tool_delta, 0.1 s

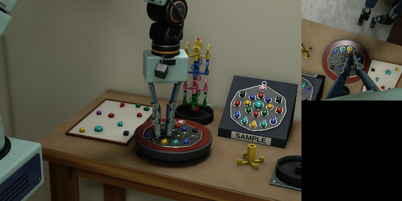R 38 508 1076, 0 100 -1, -99 0 -13, 13. Base. Camera 575, 1 38 93, 100 -2 0

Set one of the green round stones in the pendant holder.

R500500501500500500515 B500500500
